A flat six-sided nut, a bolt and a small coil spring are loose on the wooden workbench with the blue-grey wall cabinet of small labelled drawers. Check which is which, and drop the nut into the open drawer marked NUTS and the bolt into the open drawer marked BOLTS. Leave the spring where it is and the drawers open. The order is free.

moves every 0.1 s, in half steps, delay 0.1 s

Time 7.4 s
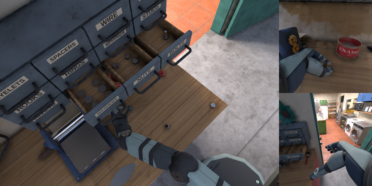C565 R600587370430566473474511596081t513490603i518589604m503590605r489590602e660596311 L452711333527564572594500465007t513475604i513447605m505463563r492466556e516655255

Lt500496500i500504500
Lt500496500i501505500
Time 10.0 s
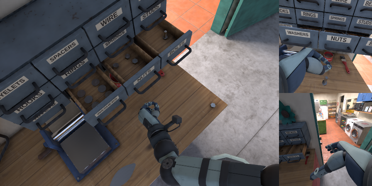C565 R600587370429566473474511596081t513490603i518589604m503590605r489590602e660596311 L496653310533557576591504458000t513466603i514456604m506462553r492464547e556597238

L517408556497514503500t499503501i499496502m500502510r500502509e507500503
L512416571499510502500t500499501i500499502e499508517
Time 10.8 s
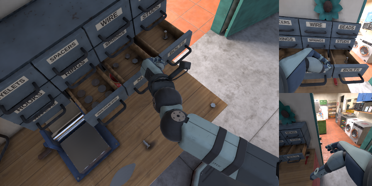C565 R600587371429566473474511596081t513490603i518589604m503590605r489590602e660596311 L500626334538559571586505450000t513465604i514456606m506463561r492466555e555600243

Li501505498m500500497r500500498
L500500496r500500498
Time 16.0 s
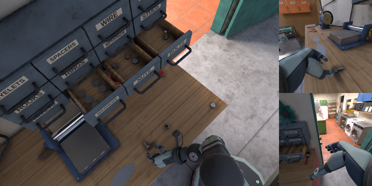C565 R600587370430566473474511596081t513490603i518589604m503590605r489590602e660596311 L491706275452572550572500569019t512483604i513438605m506463562r492466555e532616248

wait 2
L498500499
hold
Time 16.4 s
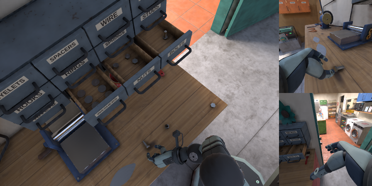C565 R600587370429566473474511596081t513490603i518589604m503590605r489590602e660596311 L491706275452572550572500569019t512483604i513438605m506463562r492466555e532616248

hold
L498502499
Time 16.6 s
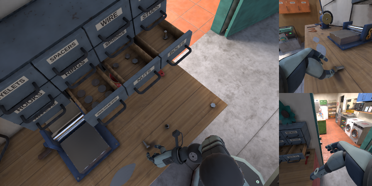C565 R600587370430566473474511596081t513490603i518589604m503590605r489590602e660596311 L491706275452572550572500569019t512483604i513438605m506463562r492466555e532616248

L488516508e509510519
L476532520e509522530
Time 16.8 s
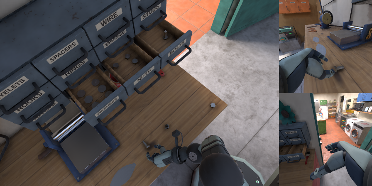C565 R600587370430566473474511596081t513490603i518589604m503590605r489590602e660596311 L490707276452572550572500569019t512483604i513438605m506463562r492466555e532617250

L471538526
L472538525
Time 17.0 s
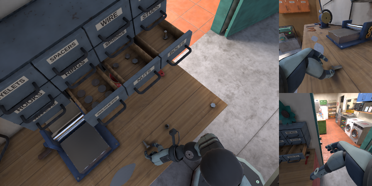C565 R600587370429566473474511596081t513490603i518589604m503590605r489590602e660596311 L486712279452572550572500569019t512483604i513438605m506463562r492466555e532620253

L477532518
L484522511
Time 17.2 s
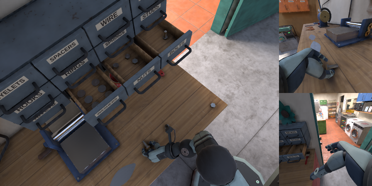C565 R600587371430566473474511596081t513490603i518589604m503590605r489590602e660596311 L484715281452572550572500569019t512483604i513438605m506463562r492466555e531624255

L493510506
hold
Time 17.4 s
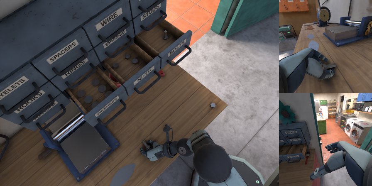C565 R600587370430566473474511596081t513490603i518589604m503590605r489590602e660596311 L483717282452572550572500569019t513483604i513438605m506463562r492466555e530625255

L501500498
hold
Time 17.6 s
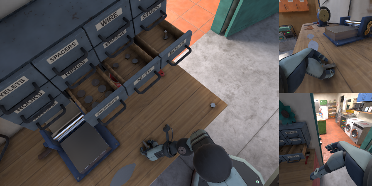C565 R600587370429566473474511596081t513490603i518589604m503590605r489590602e660596311 L483717282452572550572500569019t513483604i513438605m506463562r492466555e530625255

Lt500499500i500502500
L503500499t500496500i500505500
hold
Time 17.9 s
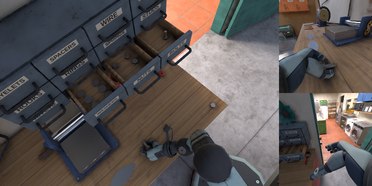C565 R600587370429566473474511596081t513490603i518589604m503590605r489590602e660596311 L483717282452572550572500569018t513482604i513440605m506463562r492466555e530625255

L503500497t500496500i500505500
Lt500496500i500505500
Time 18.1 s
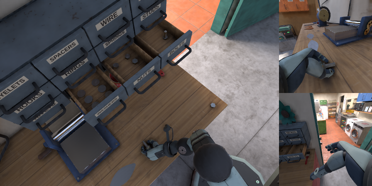C565 R600587370429566473474511596081t513490603i518589604m503590605r489590602e660596311 L483717283452572550572500569014t513480604i513443605m506463562r492466555e530625255

Li500505500
Lt499496500i500505500
